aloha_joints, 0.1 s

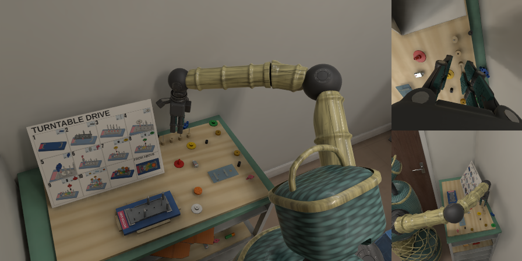R joints 121 18 57 87 -57 -72 -7, 801 3 113, -2 1 -100, 88 -47 -2, 30. Torso joints 483. Camera -80 359 1059, 63 -32 -71, -37 -92 8
[2.115, 0.322, 0.989, 1.519, -0.991, -1.263, -0.130, 0.27, 0.483]

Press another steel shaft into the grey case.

[2.093, 0.318, 0.986, 1.491, -1.019, -1.254, -0.160, 0.27, 0.484]
